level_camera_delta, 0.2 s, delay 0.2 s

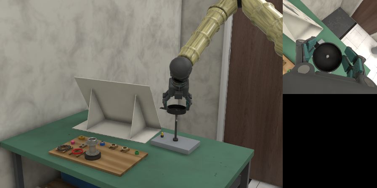R 157 423 1363, 2 82 57, 100 2 -6, 85. Base. Camera 614, 0 27 96, 100 0 0

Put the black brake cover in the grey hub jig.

R500548500500500500494 B500500500
